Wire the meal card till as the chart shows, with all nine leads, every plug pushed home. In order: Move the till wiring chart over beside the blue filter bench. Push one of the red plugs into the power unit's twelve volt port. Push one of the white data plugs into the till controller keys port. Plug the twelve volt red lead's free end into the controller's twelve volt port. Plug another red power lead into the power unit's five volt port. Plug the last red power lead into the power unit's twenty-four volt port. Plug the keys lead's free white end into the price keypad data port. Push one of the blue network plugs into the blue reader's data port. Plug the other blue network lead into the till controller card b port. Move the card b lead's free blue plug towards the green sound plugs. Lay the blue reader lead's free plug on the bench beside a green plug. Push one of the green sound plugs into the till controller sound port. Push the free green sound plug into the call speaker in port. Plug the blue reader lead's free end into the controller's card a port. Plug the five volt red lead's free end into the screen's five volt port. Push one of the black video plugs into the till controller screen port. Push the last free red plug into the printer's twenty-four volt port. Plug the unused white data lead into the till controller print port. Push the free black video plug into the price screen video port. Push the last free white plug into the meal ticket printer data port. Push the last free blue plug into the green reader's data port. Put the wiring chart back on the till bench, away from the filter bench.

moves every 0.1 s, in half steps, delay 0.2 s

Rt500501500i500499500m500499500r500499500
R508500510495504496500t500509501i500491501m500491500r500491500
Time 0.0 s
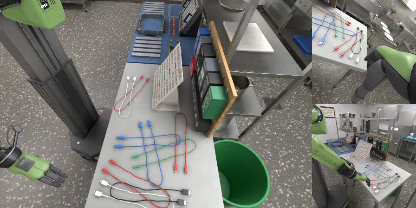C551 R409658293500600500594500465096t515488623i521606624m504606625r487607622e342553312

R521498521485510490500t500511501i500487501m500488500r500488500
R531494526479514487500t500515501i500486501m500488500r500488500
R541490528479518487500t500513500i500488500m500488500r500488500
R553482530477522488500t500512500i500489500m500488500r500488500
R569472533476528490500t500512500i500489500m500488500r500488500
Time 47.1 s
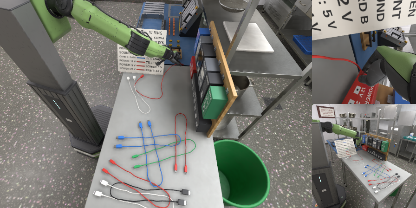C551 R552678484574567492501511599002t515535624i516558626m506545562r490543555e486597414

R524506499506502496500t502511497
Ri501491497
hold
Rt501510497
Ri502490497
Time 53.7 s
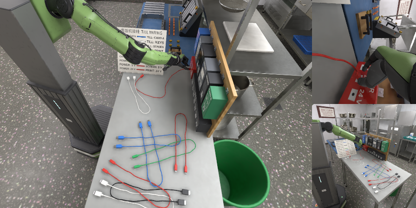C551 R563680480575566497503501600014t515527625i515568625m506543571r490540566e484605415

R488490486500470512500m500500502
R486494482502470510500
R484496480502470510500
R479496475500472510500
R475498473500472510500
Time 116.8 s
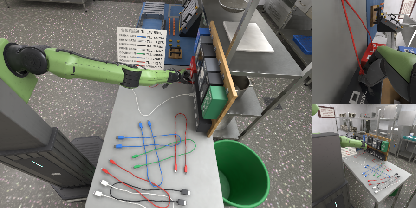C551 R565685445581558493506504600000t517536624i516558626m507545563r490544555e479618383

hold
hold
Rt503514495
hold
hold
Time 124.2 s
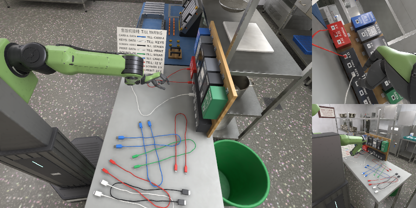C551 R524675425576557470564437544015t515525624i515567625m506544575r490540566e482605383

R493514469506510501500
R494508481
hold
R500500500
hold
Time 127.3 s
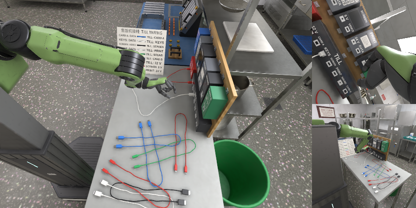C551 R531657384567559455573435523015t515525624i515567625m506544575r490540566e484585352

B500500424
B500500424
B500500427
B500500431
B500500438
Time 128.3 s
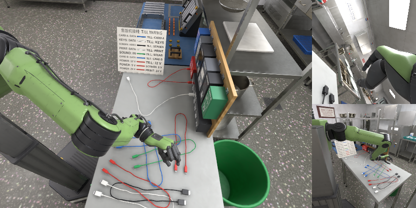C551 R525657300538559429575435487015t515525624i515567625m506544575r490540566e470585296

R499498504 B506500496
B517500494
B530500489
B541499484
B550499481
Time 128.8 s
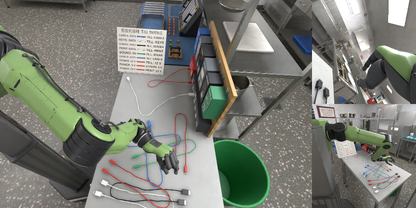C551 R524656296535559427574435483015t515525624i515567625m506544575r490540566e471585296

B558499479
B562499477
B563499475
R500500500 B562499476
R499500498 B558499478
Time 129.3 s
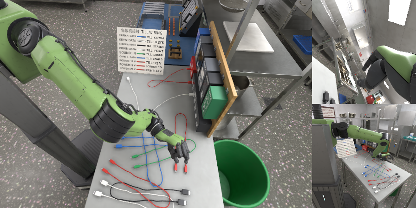C551 R537656308529559424573435477015t515525624i515567625m506544575r490540566e484585312

B551499480
B541499484
B530499488
R497498497 B518500494
hold
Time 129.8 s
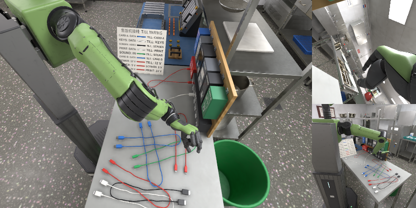C551 R549657317523559423571436472015t515525624i515567625m506544575r490540566e494585323

hold
hold
hold
hold
R499518498499496513500
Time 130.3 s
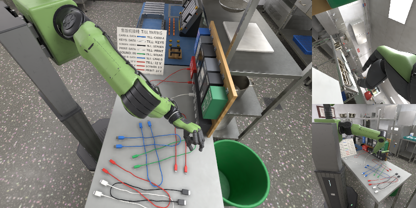C551 R550656318522559422571435471015t515525624i515567625m506544575r490540566e496585325

R495534493499494527500
R493542488500492530500
R494546487500492530500
R495544489500492530500
R495544489500490530500
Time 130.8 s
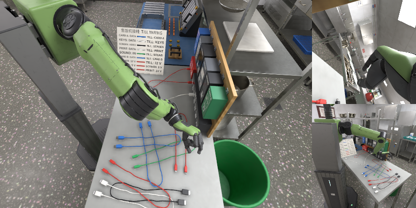C551 R550663317516561423581447475015t515525624i515567625m506544575r490540566e495587324

R494542487497488529500
R494542485497488529500
R494544487498488531500
R494550487498488531500
R498556494504490529500
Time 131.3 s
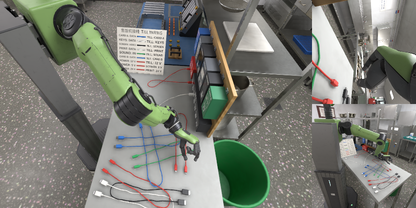C551 R548675313505563423595472484015t515525624i515567625m506544575r490540566e490591322

R498556501506492524500
R500536504506496513500
hold
R500500500500500500500
hold
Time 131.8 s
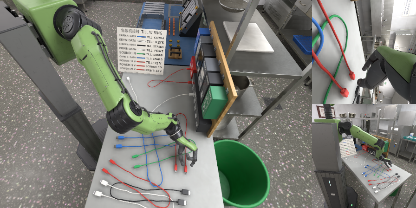C551 R547688312496565424599495491015t515525624i515567625m506544575r490540566e483602321

hold
R500510496501502502500
R500520491501502506500
R499524492502502506500
R499524494506500504500
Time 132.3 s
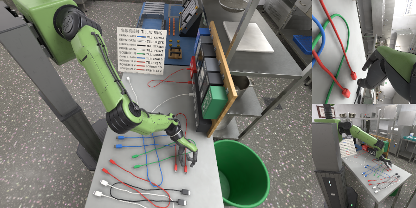C551 R547690310494565424599498490015t515525624i515567625m506544575r490540566e482604322

R500520496507500501500
R499516498t500505500i500497500
R500512500503500501500t500506500i500496500
R500508500503500501500i500496500
Rt500505500i500496500
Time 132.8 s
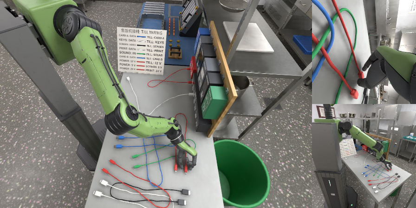C551 R547695309492568427599500489012t515528624i515566625m506544575r490540566e480608322

Rt500505500i500495500
Ri501494500
Rt501505500i501494500
Rt500505500i501493500
Rt500505500i501492499
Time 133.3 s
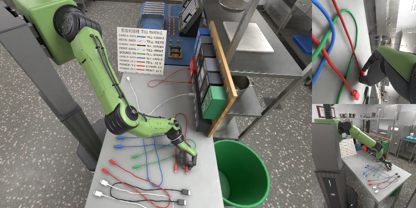C551 R547696310492569428599500490003t515535625i515562626m506544574r490540566e480609323

Rt500504498i501492497
R497498499498500501500t502511496i503485495m500500497r500500498
R497490499497500499500t502518492i504479491r500500497
R498478501495500498500t502518493i503482493m500500497r500500497
R499468503492498497500t501512496i501489496m500500497r500500497
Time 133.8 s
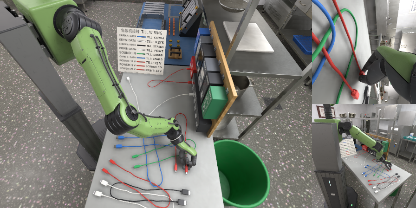C551 R547695309493568427599500490000t515536624i516559626m506544572r490540564e480607322

R499462503488500497500t501510497i501491497m500500497r500500497
R499464503488500497500m500500497r500500497
R499478503m500500497r500500497
R500492500m500500497r500501497
hold
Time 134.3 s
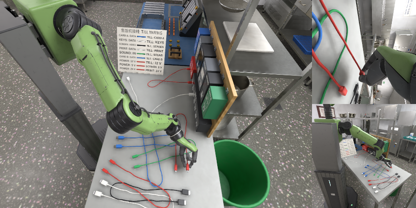C551 R547686310495562421599496491001t515536624i516559626m506544568r490540559e484601321

Rm500500497r500501498
R500498504498498501500
R499486529497494503500
R500476556495488504500t502510497m500501498r500501499
R498476581498484510500
R496484597499482513500
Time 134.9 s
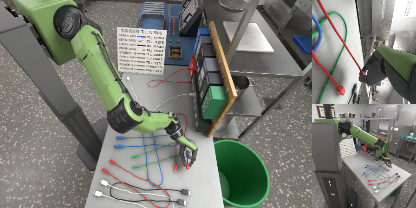C551 R547684314497560420600497494001t515536624i516559626m506544564r490542556e485600321

R494490603501482517500
R492490603502480519500r500501500
R491490604503478518500
R491490606505476517500
R491490606507476517500
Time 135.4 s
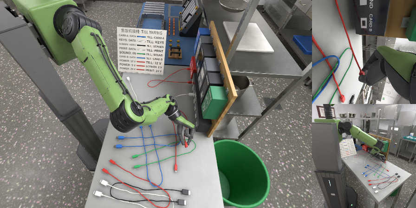C551 R546681337502560420599510510001t515536624i516559626m506545563r490543556e484606324

R494490607507474517500
R498490606508470514500
R501488604507466512500
R507490602507464510500
R512492597506464508500
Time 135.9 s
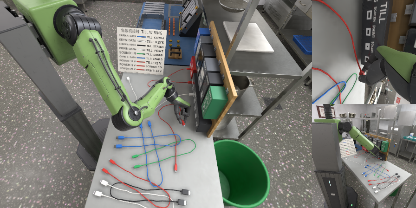C551 R545677370513566426590524538001t515536624i516559626m506545563r490543556e481623334

R513494597505464507500
R512494597506464504500
R510496598509462500500
R509496601508462499500
R507496602510464498500t501511497
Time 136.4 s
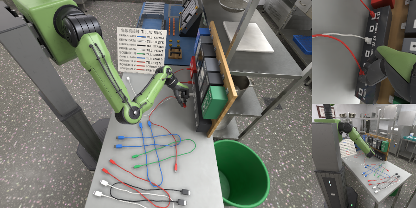C551 R549675397532572438570526567001t515536624i516559626m506545563r490543556e479637350

R506496604511466495500
R504496605511468495500t501510497
R500494607511472495500
R500496605513474494500
R500496605512474493500
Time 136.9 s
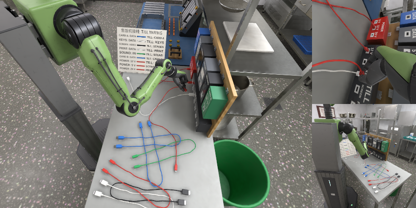C551 R551674426552575458546517587001t515536624i516559626m506545563r490543556e475647369

R500496605510476493500t502512496i502489496
R499496607510478493500t502514495i502487495
R500498607510478493500t501510497i501491497
R502502606509480492500t501512496i501488496
R502504606508480492500t501513495i502486495
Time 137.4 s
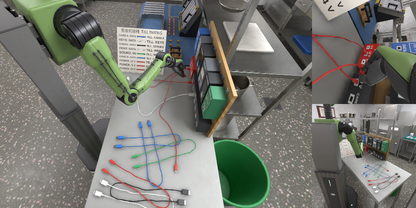C551 R552673456563574479525506597001t515537624i516559626m506545563r490543556e471651391

R505508607506482493500t502516495i503484495
R508514603506484493500t503517494i503482494
R512520597504486494500t503519493i503481493
R517526575502490495500t503520492i503480492
R524526551500494496500
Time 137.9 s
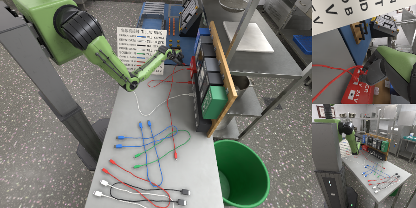C551 R555675484571571494509499600001t515537624i516559626m506545563r490543556e472647412

R515518524
R505506507
Rt503517494i503483494
Rt502511496i502489496
R500502500t502509497i502491497
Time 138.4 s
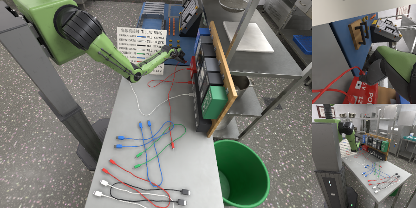C551 R559680494572569497505499600000t515537624i516559626m506545563r490543556e475643418

R508514494503504501500
R517524488507506501500i501491497
R519522489503506501500
R517516493498502501500
R512508497497500499500
